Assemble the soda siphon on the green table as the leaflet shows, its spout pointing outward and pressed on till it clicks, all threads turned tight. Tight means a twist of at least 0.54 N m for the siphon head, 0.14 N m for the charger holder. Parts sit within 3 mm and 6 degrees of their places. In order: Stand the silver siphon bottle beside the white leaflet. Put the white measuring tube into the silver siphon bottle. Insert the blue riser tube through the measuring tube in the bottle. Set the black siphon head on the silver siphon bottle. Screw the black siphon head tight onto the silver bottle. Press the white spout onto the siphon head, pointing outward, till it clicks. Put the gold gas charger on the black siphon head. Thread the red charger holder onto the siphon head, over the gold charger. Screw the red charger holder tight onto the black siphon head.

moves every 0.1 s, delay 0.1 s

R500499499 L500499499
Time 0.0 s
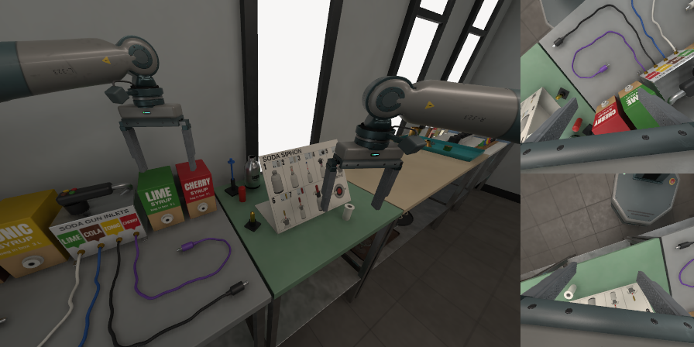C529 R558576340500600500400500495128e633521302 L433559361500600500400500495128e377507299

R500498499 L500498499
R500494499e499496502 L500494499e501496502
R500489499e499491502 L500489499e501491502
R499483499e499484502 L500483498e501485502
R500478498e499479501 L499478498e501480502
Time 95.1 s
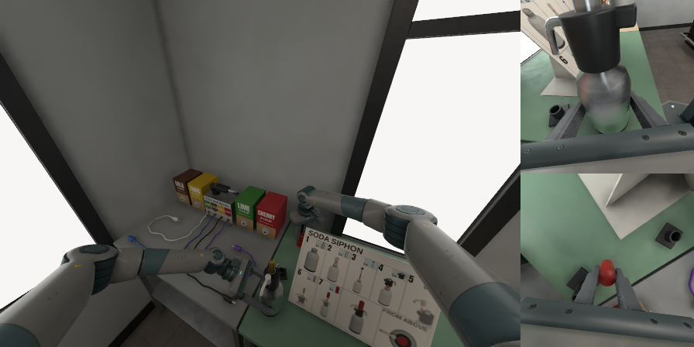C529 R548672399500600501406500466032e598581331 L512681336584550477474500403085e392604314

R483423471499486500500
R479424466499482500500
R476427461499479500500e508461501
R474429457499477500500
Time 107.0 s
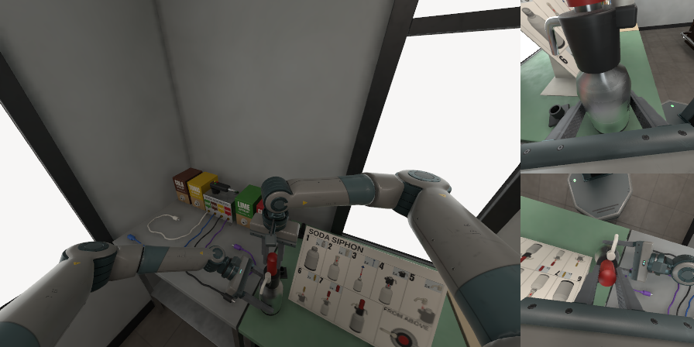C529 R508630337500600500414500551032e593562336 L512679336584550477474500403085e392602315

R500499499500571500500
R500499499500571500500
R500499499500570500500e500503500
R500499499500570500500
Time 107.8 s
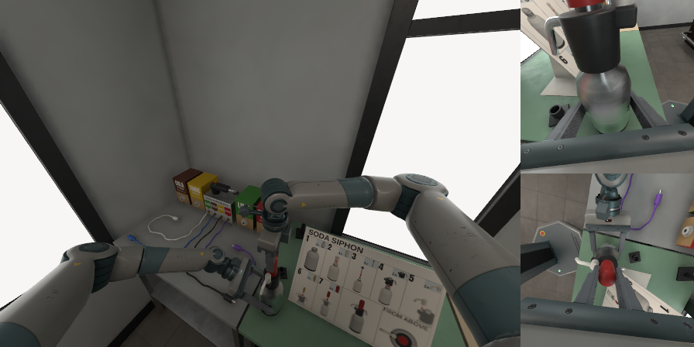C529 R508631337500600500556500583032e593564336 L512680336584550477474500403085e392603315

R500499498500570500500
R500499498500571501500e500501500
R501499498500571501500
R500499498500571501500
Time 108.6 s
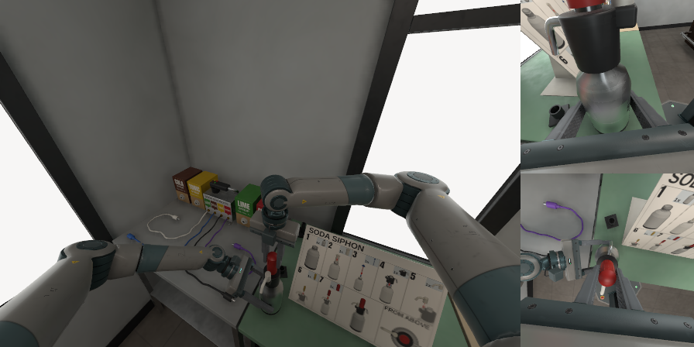C529 R509629337500600500580500440032e593563336 L512678336584550477474500403085e392601315

R500499498500552500500
R500499499500530500500
hold
R500499499
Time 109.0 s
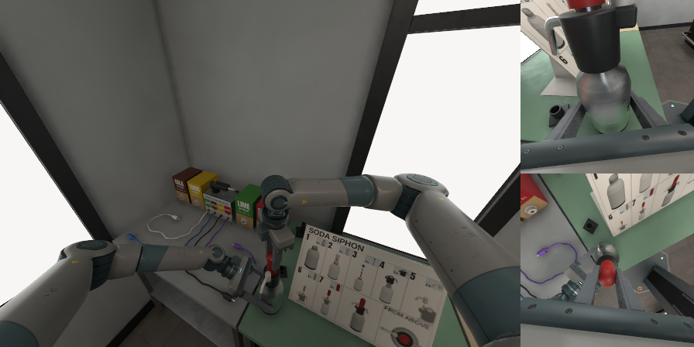C529 R509629337500600500537500407032e593564336 L512678336584550477474500403085e392601315

hold
hold
R500499498500500500512
hold
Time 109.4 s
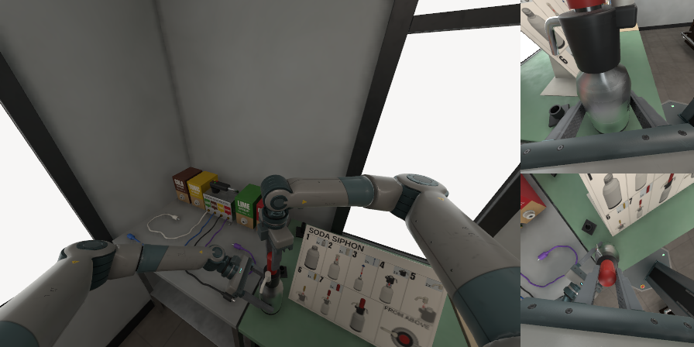C529 R509629337500600500535500407041e593564336 L512678336584550477474500403085e392601315

hold
hold
R500499499500492500500
R500499499500471500500
R500499499500450500500
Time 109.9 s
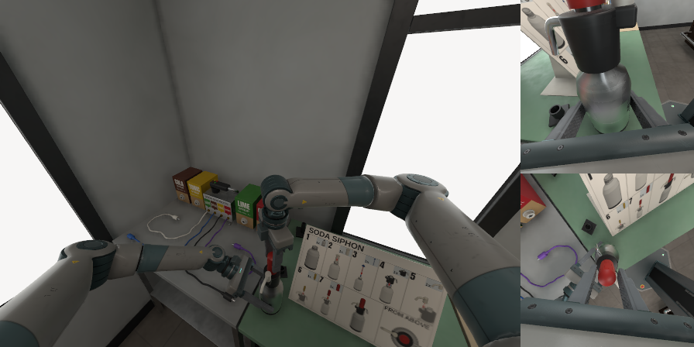C529 R509629336500600500540500408044e593564336 L512678336584550477474500403085e392601315

R500499499500437500500
R500499499500432500500
R500499499500430500500e502498500
R500499498500429501500
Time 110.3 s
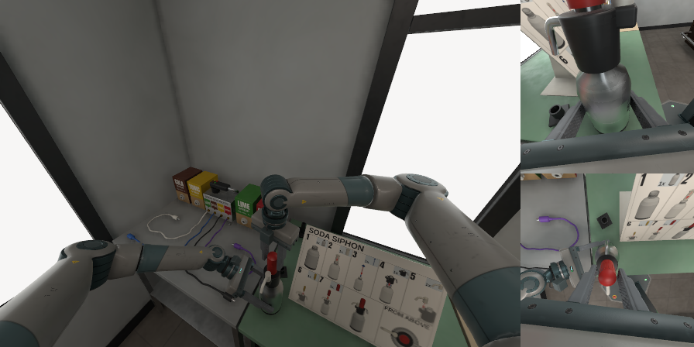C529 R508629337500600499590499455044e593564336 L512678336584550477474500403085e392601315

R500499498500429501500
R500499498500429500500
R500499499501430500500
R500499499501430500500e501498500
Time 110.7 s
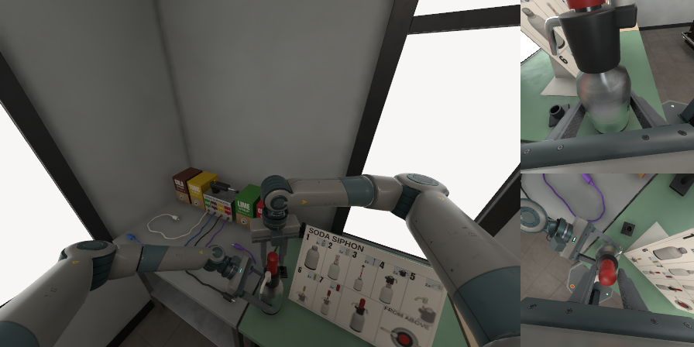C529 R508629336500600500594500535044e593564336 L512678336584550477474500403085e392601315

R500499499500430500500
R500499499500429500500
R500499499500429500500
R500499499500429500500
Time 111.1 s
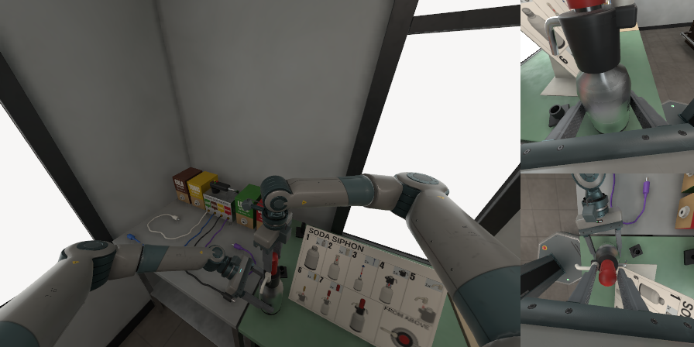C529 R508629337500600500539500592044e593563336 L512678336584550477474500403085e392601315

R501499499500429500500e500496500
R501499499500430500500
R501499498500430500500
R500499498500430500500
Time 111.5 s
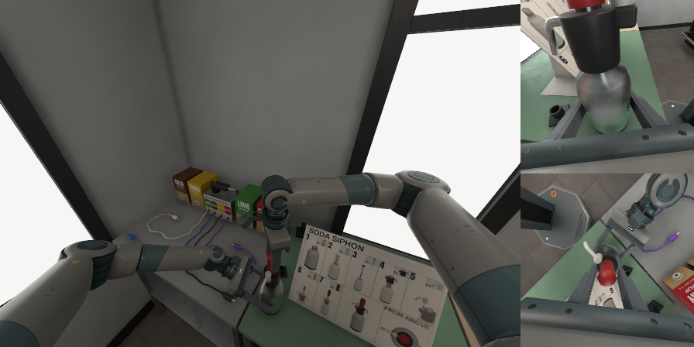C529 R509629337500600500460500592044e593562336 L512677336584550477474500403085e392601315

R500499498500429500500
R500499499500429500500
R500499499500429500500
R500499499500438500500e500499500
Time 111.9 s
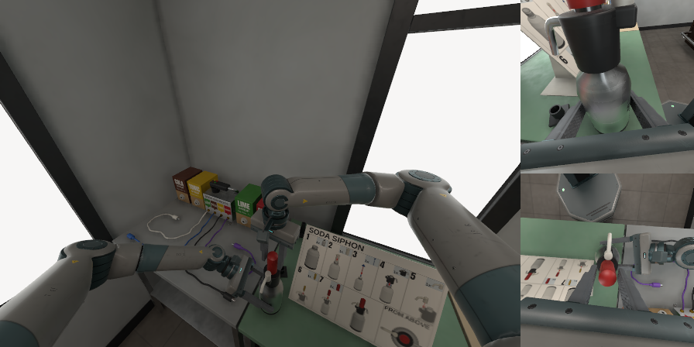C529 R508629336500600500406500534044e593562336 L512677336584550477474500403085e392601315

R500499499500459500500
hold
R500500498500493500500
hold
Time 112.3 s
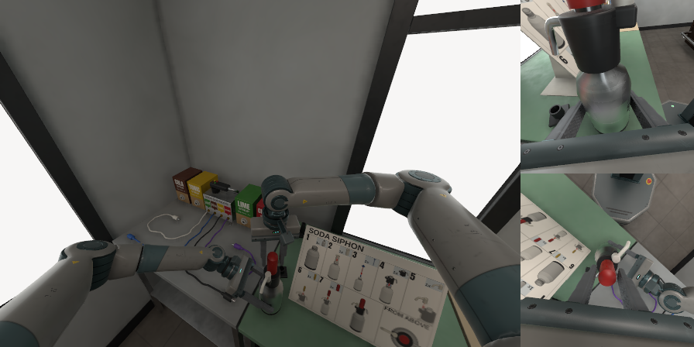C529 R508629337500600500401500489044e593562336 L512678336584550477474500403085e392601315

hold
R500499499500500500485
hold
hold
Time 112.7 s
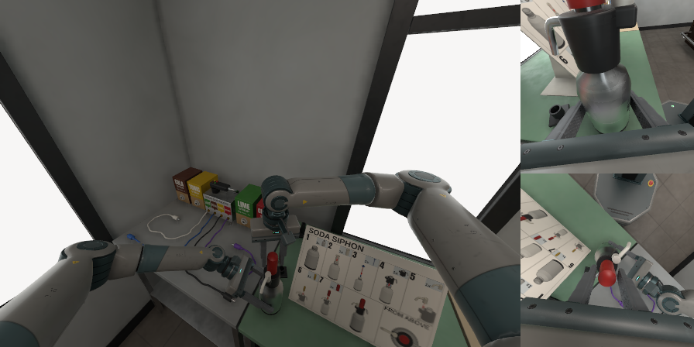C529 R508629336500600500401500488032e593562336 L512678336584550477474500403085e392601315

hold
R500499499501502500500
R500499499501519500496
R500499499500540500500
R500499499500558500500
